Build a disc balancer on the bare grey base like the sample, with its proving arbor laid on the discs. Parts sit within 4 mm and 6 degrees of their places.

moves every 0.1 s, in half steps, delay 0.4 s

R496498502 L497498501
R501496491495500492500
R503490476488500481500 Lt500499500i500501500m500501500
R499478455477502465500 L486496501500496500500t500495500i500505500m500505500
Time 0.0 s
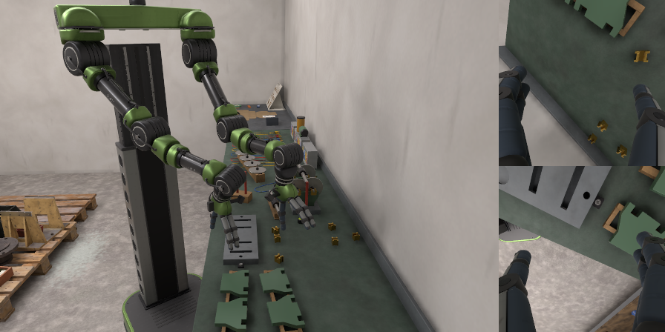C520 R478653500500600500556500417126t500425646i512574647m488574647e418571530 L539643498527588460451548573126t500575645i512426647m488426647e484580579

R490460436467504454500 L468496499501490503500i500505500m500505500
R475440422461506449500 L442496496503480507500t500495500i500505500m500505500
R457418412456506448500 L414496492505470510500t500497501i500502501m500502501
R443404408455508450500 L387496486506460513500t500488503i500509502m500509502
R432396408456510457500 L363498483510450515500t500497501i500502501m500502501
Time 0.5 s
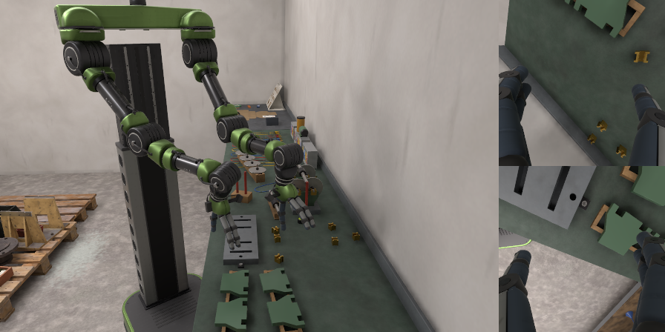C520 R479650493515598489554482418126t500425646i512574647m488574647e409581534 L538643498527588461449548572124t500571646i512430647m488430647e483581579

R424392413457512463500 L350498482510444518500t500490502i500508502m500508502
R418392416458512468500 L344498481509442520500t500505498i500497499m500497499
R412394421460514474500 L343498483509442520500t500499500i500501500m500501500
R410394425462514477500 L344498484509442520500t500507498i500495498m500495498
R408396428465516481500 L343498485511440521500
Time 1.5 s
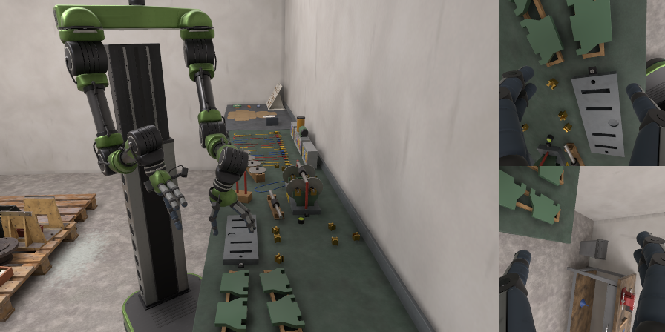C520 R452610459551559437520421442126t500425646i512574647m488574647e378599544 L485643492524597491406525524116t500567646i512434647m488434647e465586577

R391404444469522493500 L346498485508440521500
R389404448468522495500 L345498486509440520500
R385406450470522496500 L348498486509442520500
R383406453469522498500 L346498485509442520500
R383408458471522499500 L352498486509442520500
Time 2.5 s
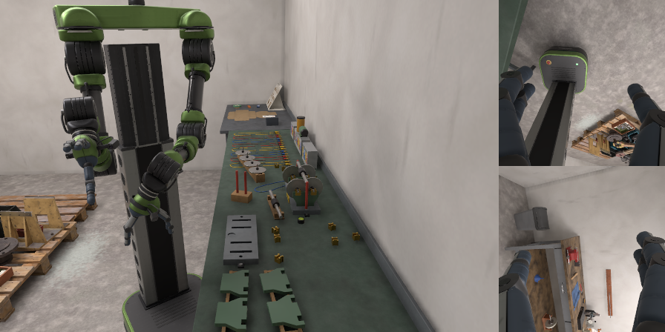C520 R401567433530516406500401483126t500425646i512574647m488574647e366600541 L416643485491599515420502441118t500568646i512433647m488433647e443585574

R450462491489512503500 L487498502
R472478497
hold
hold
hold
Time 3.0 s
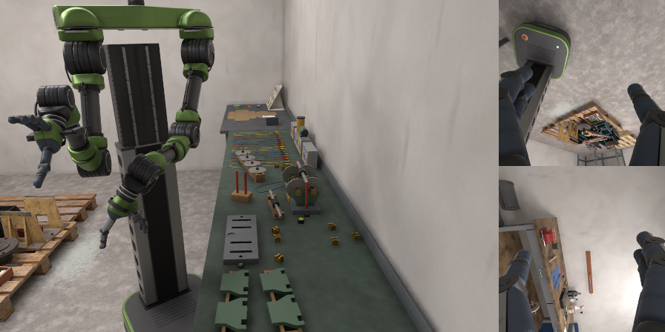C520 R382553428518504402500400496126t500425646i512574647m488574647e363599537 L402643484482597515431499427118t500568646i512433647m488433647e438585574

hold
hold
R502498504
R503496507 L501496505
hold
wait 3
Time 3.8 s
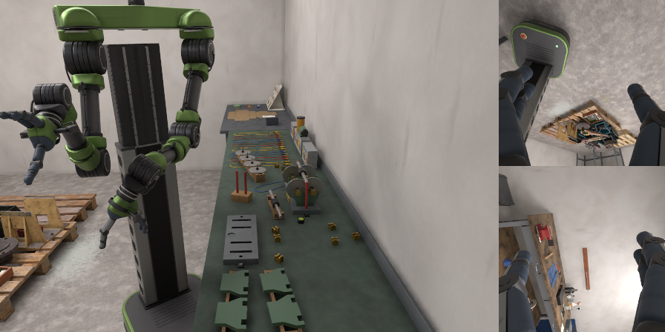C520 R380551427516502401500400498126t500425646i512574647m488574647e362599536 L402643484482597515432498427118t500568646i512433647m488433647e438585574

B500498502
B502490510
B506476523
B510464534
B511458539
L492504493501500498500 B510460537
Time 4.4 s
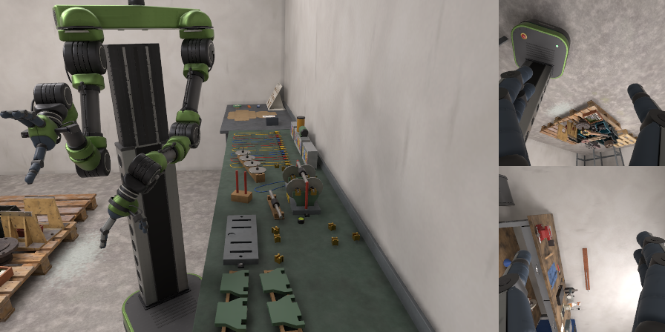C520 R381551427517502401501400498126t500425646i512574647m488574647e362599535 L403642484482597514432498427118t500568646i512433647m488433647e438585574

B507469529
B504484516
R510488522497500501500 B502494508
B504493512
B507484523
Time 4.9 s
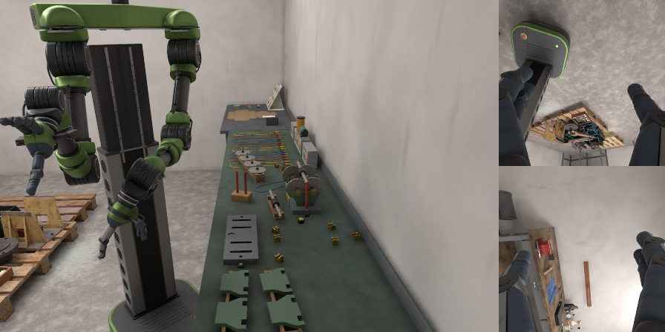C520 R391552409529503404500400497126t500425646i512574647m488574647e360599517 L405643470481597513442499419118t500568646i512433647m488433647e430585565

B512474535
B515465545
B519457555
B522451563
L501498503 B525447570
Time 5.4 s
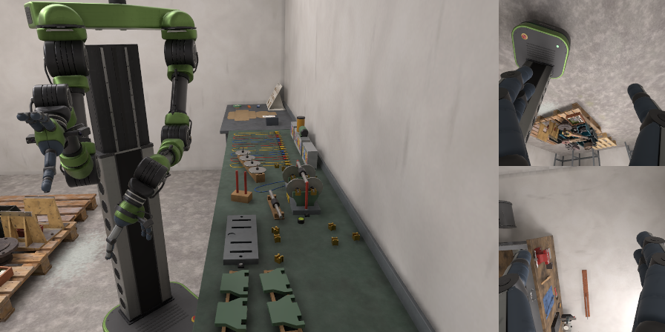C520 R401549411534501406501400499126t500425646i512574647m488574647e362599513 L412642470479597510446497416118t500568646i512433647m488433647e430586564

B527445576
B528442580
B529440583
B530439584
B530439583
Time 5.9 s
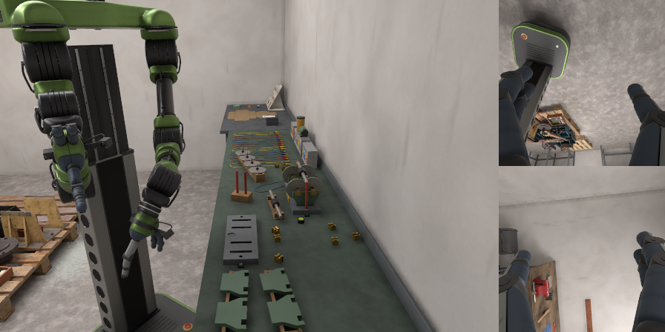C520 R431551391553502415501400498126t500425646i512574647m488574647e371599489 L429642453478597507465499406118t500568646i512433647m488433647e428585552

B529440580
B527443577
B525447572
B522452565
B520458557
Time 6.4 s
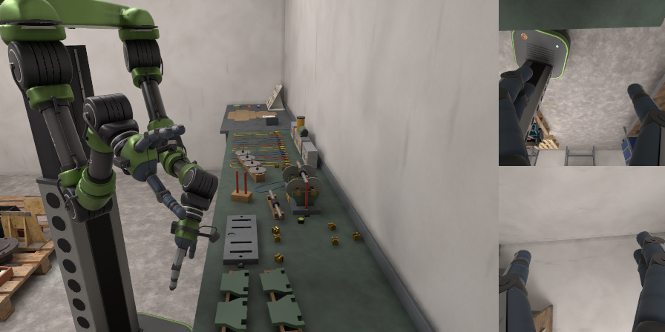C520 R479551384575502434502400499126t500425646i512574647m488574647e393599459 L459642442477597500494499400118t500568646i512433647m488433647e429585536

R494496506 B516465548
B512472538
B508480527
B505488516
hold
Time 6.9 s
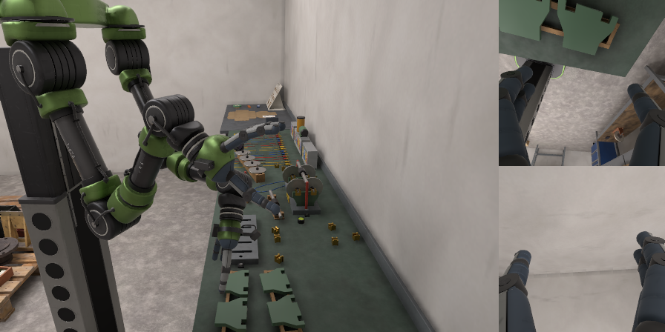C520 R520551388589502455502400499126t500425646i512574647m488574647e421599438 L487643439478597494519499402118t500568646i512433647m488433647e435586522

hold
hold
hold
hold
hold
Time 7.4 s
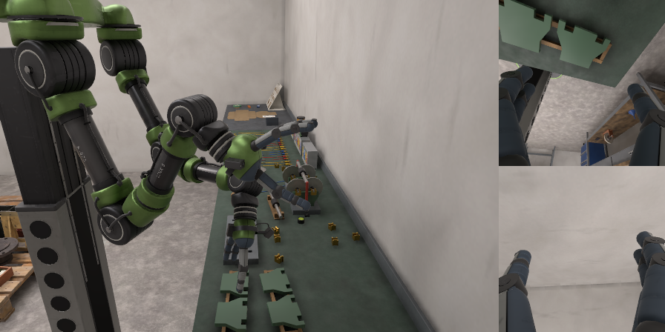C520 R529551391592502460502400499126t500425646i512574647m488574647e427599435 L493643440478597493524499403118t500568646i512433647m488433647e436586520

hold
hold
hold
hold
hold
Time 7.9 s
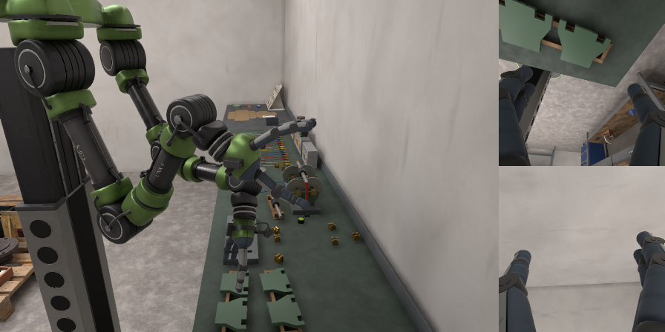C520 R529551391592502460502400499126t500425646i512574647m488574647e427599435 L492642440478597493524499403118t500568646i512433647m488433647e436585519

hold
hold
R497504501e503506499 L497506501e503504499
R496518502e503520499 L496520502e503520499
R495538504e500538500 L496538502e503536499
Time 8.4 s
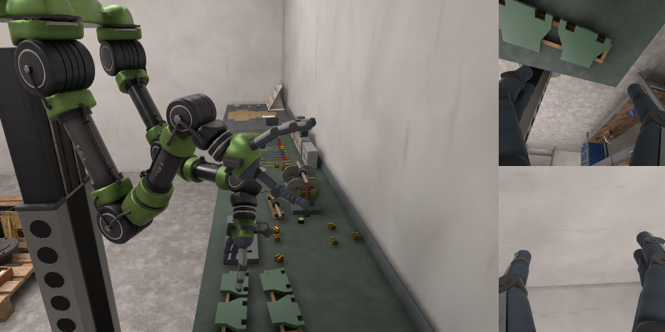C520 R528551391592502460502400499126t500425646i512574647m488574647e427599435 L492642440478597493524498403118t500568646i512433647m488433647e436585519

R497554505e496552502 L498556503e503548499
R498564503e493558503 L499564502e504552498
R499560502e496558502 L499560502e504552498
R497556501e497554501 L499554502e503552499
R496548502e503552499 L498548503e503550499
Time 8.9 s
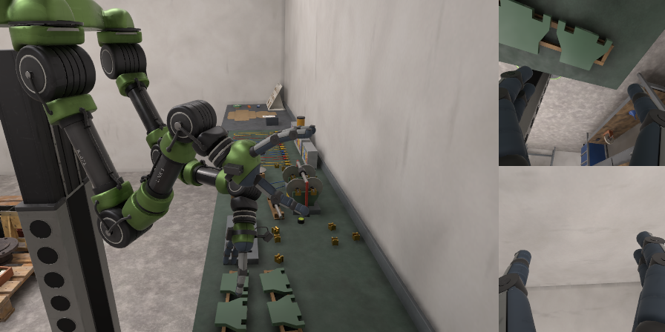C520 R528555391592502460502400499126t500425646i512574647m488574647e427602435 L492647440478597493524498403118t500568646i512433647m488433647e436588520

R496544502e505550499 L496546502e503550499
R498534503e512544496 L496534502e503548499
R498518503
hold
hold
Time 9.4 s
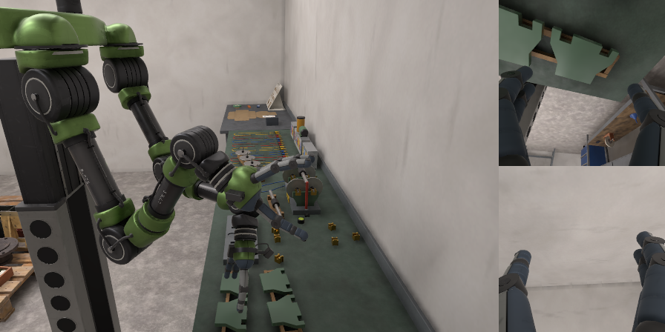C520 R528568391592502460502400499126t500425646i512574647m488574647e426614435 L492659440478597493524498403118t500568646i512433647m488433647e436600519

hold
hold
hold
L498518499
L496536495498500499500
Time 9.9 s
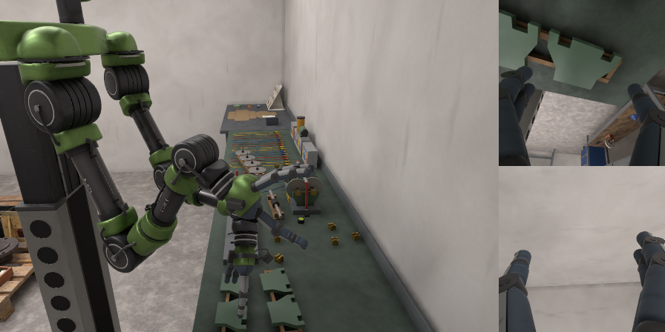C520 R528572391592502460502400499126t500425646i512574647m488574647e427619435 L492663440478597493524498403118t500568646i512433647m488433647e436606520

L493558491
L493568491
L494564494498500499500
L496554500
L497532501
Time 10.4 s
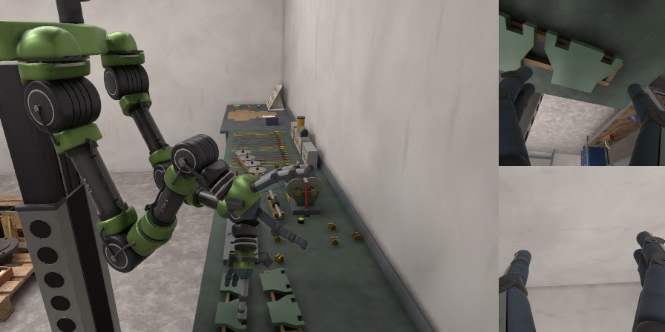C520 R528572391592502460502400499126t500425646i512574647m488574647e427619435 L492668439478597493524498403118t500568646i512433647m488433647e436605519

hold
hold
Lt500497500i500504500m500505500
Lt500489500i500512500m500513500
hold
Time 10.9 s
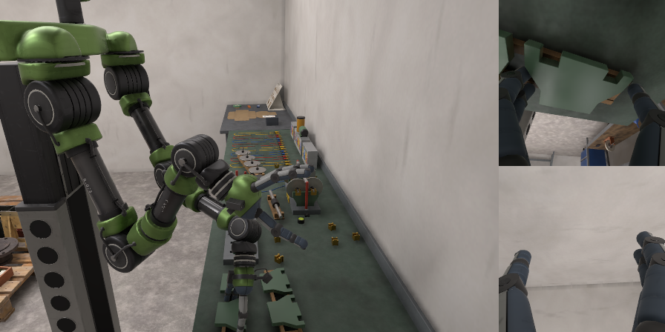C520 R528572391592502460502400499126t500425646i512574647m488574647e427619435 L492678438479597492524497403119t500568646i512433647m488432646e438604517

Lt500495500i500499500m500504501
Lt500494502i500505502m500505503
Lt500484503i500515503m500512503
L498498503t500477502i500524503m500520503
L497484505
L497468505t500477500i500526501m500519501
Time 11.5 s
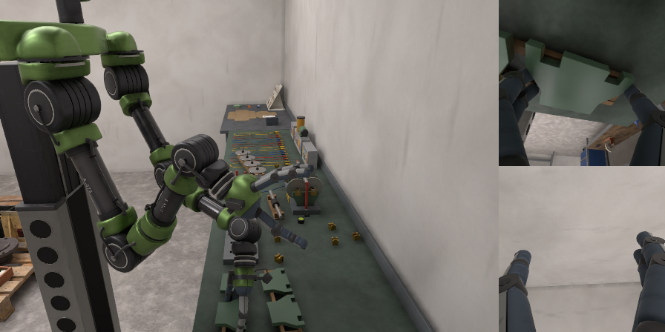C520 R528572391592502460502400499126t500425646i512574647m488574647e427619435 L492678438478597493524498403106t500561645i512438646m488438646e438603517

L496442502t500476500
L497424501
L497424501m500516501
L496438502
L499460502
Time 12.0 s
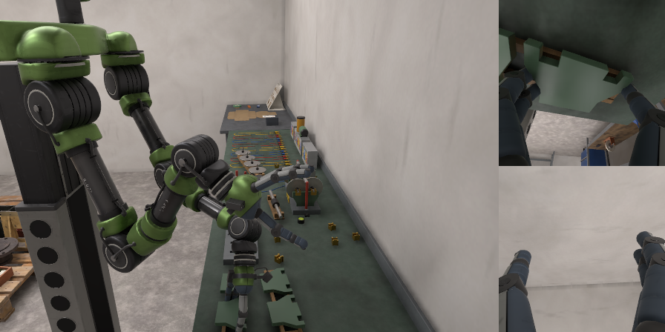C520 R529572391592502460502400499126t500425646i512574647m488574647e427619435 L492676438478597493524498403101t500558647i512438647m488442648e437604518

hold
hold
hold
hold
L499494509502506489500
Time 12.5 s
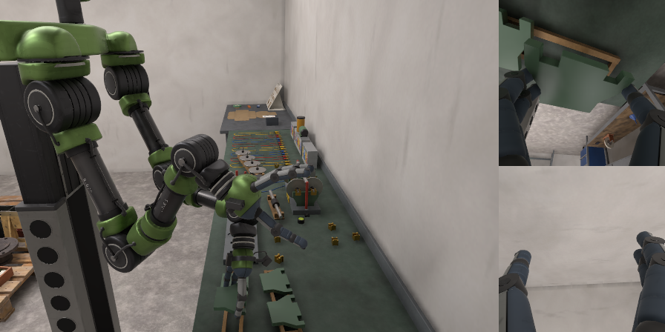C520 R528572391592502460502400499126t500425646i512574647m488574647e427619435 L491663438479597492524497403101t500559646i512439647m488442647e436606519

L501490517502514478500
L506484529502524462500
L508480537503532448500
L512476547508540437500
L512474554512544430500
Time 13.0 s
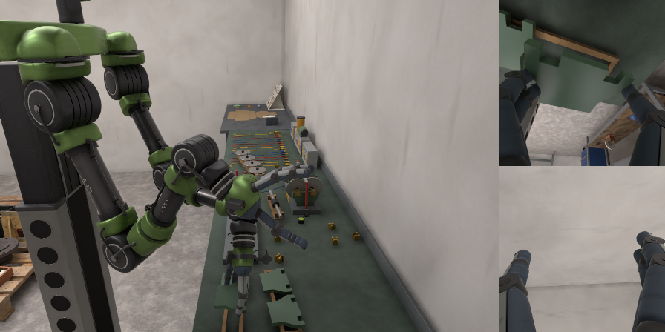C520 R528572391592502460502400499126t500425646i512574647m488574647e427619435 L492663439481598493523497403101t500559646i512439647m488442647e435606519

L513474559517548429500
L512478561522550429500
L511478563528552430500
L513480564534552432500
L512480566539552435500m500515501
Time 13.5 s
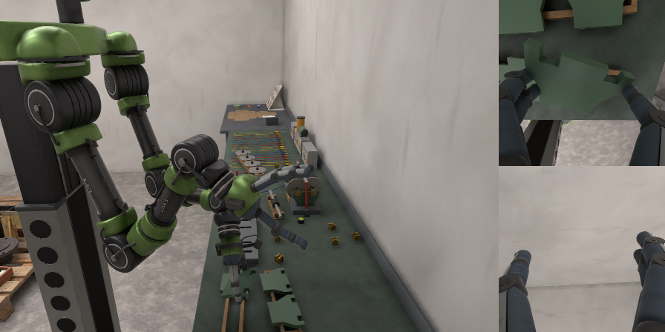C520 R528572391592502460502400499126t500425646i512574647m488574647e427619435 L496658449526596497491499400101t500559646i512439647m488442647e422616529

L511482567544552438500
L511484567547552442500
L510484569550550444500
L510486569555550447500
L509486571559550449500
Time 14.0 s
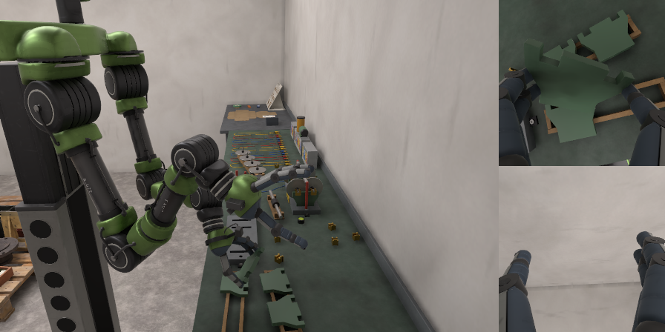C520 R528572391592502460502400499126t500425646i512574647m488574647e427619435 L500654461565576499464529411101t500559646i512439647m488442647e413621538

L508486572561550453500
L508486572563548456500
L507486574566548460500
L507486574569546462500
L506488576573546467500
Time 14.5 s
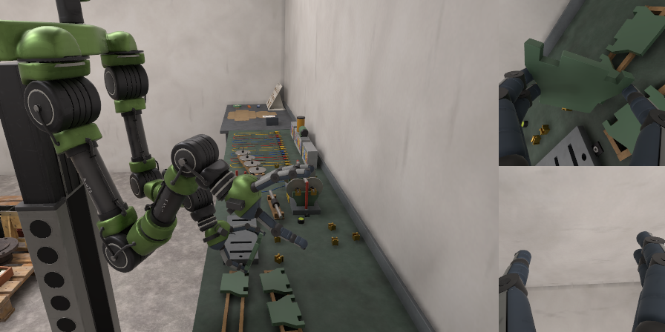C520 R528572391592502460502400499126t500425646i512574647m488574647e427619435 L504650476590543491458577453101t500559646i512439647m488442647e401625551

L504490575576544471500
L503490576578544475500
L501490575578542479500
L501490575580540483500
L500490574580538487500t500475501m500514501
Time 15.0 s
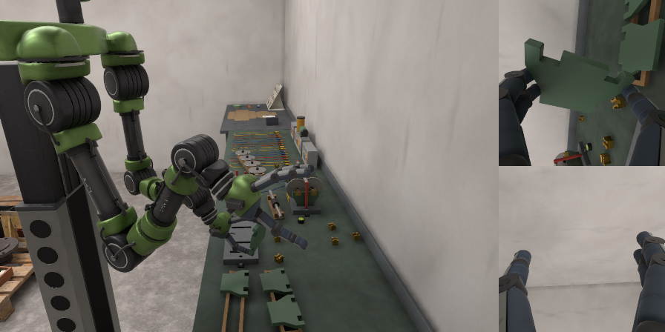C520 R528572391592502460502400499126t500425646i512574647m488574647e427619435 L506648490593527477473596504101t500559646i512439647m488442647e394625558

L497492575582538491500
L495492574583536494500
L494494573584534499500
L494494573585532502500
L492496572585532506500
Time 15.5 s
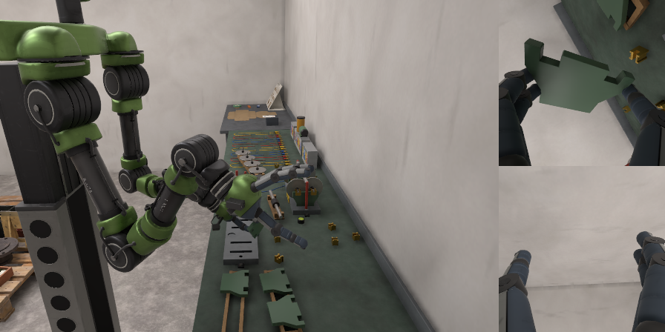C520 R528572391592502460502400499126t500425646i512574647m488574647e427619435 L507646507587533464499575566101t500559646i512439647m488442647e386625563

L491498569584530511500
L489498568584528515500
L489498568585526518500
L488500567584524523500
L487502564584522527500
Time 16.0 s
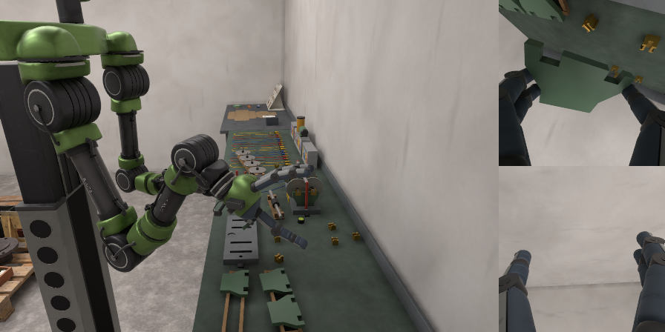C520 R528572391592502460502400499126t500425646i512574647m488574647e427619435 L506646521579553469518528594101t500559646i512439647m488442647e384625564

L486504562584520532500
L486504559583520533500
L484506558582518538500
L483506555581516539500t500475501i500526502m500513501
L483508555579514543500
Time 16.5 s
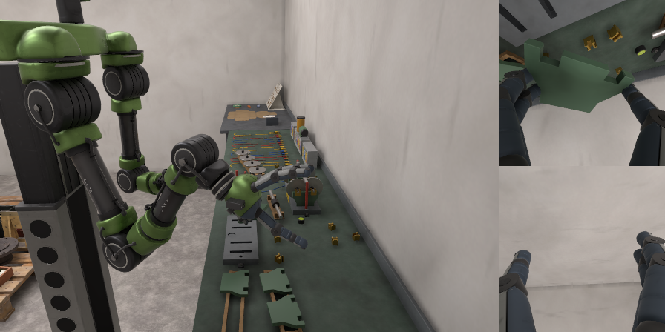C520 R528572391592502460502400499126t500425646i512574647m488574647e427619435 L503647537563578500539469587101t500559646i512439647m488442647e387625562

L483510552578512545500
L483510552577508546500
L482512550576506548500
L483514548574506551500
L482516545573504553500
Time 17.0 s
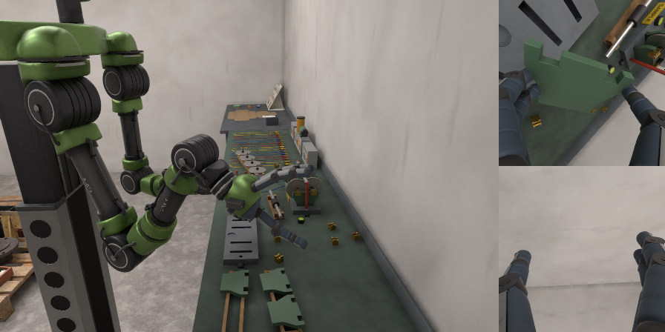C520 R528572391592502460502400499126t500425646i512574647m488574647e427619435 L500649550541580542561441552101t500558646i512438647m488442647e391625560

L480518544572502555500
L479518543571500557500
L478526540566500553500
L481534535556500547500
L486544524537500532500
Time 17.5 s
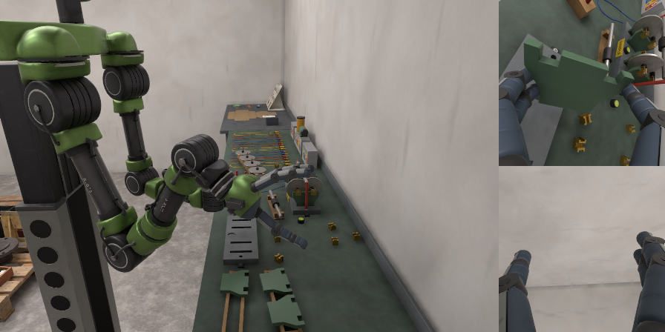C520 R528572391592502460502400499126t500425646i512574647m488574647e427619435 L496652561518556581584449517101t500558646i512438647m488442647e397625557

L492548514520500517500
L494536506508500507500
hold
hold
hold
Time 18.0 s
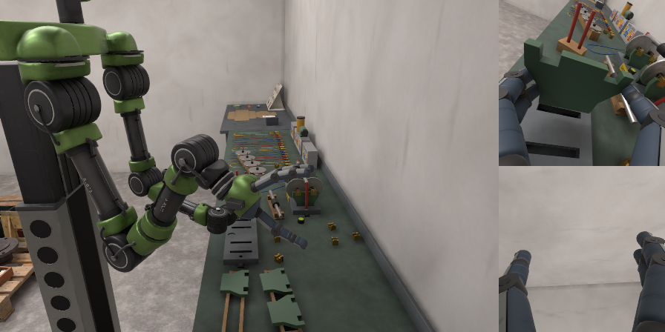C520 R528572391592502460502400499126t500425646i512574647m488574647e427619435 L493658568505527596596472503101t500558646i512438647m488442647e400625555

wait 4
L498498499
hold
hold
L499510502503500499500
L499518502
L499522502
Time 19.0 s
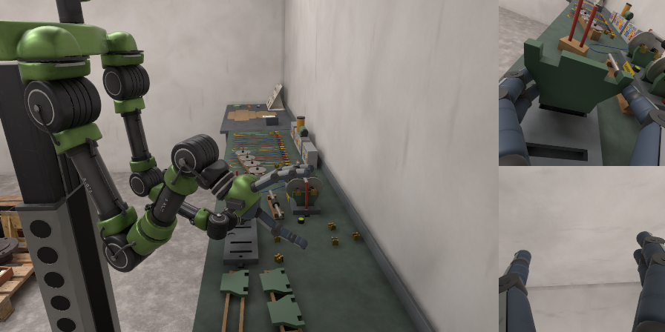C520 R528572391592502460502400499126t500425646i512574647m488574647e427619435 L493662568505525597596474502101t500558646i512438647m488442647e401625554

L499516502
L499512502i500528501m500513500
L499508502
hold
hold
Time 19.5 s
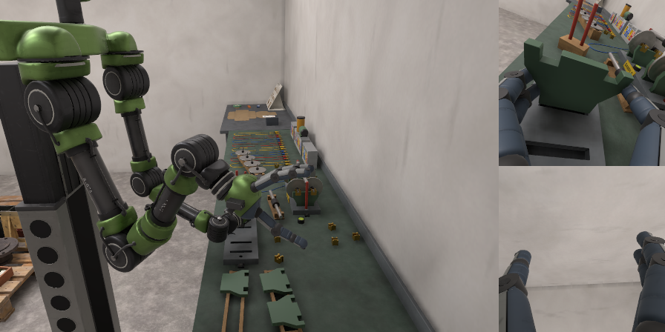C520 R528572391592502460502400499126t500425646i512574647m488574647e427619435 L493664568505524597596473502101t500558646i512438647m488442647e403625553

L498500499
hold
hold
L498504499
L497510501
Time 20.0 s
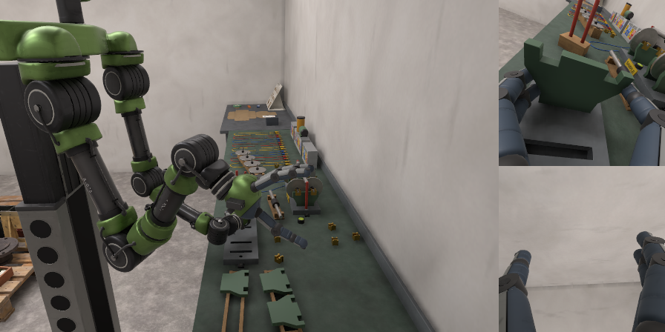C520 R528572391592502460502400499126t500425646i512574647m488574647e427619435 L493666568505524597596473502101t500559646i512438647m488442646e403625553

L497516501
L497516501501500498500t500481501i500521502m500509501
L498512499t500494501i500507501m500503500
Lt500501500i500499500m500499500
Lt500502500i500498500m500498500
L497500501t500503500i500497500m500497500
